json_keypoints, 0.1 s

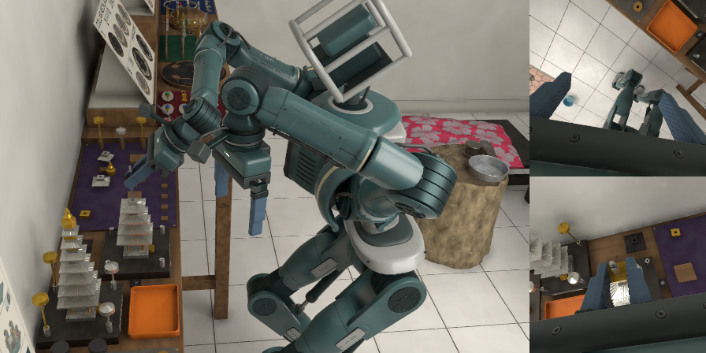R 514 98 212, 71 0 -70, -1 -100 0, 21. L 322 383 337, 2 3 -100, 37 -93 -2, 110. Base. Camera 423 1172 923, -15 -82 -55, -99 14 6
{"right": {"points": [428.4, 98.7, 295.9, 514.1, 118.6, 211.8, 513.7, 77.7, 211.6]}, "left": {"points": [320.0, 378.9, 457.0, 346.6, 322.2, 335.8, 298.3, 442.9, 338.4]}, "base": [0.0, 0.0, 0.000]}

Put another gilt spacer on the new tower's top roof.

{"right": {"points": [429.4, 98.8, 266.1, 515.0, 108.2, 181.9, 514.8, 88.2, 181.9]}, "left": {"points": [320.4, 379.0, 456.9, 346.9, 322.3, 335.6, 298.6, 443.0, 338.3]}, "base": [0.1, 0.1, 0.000]}
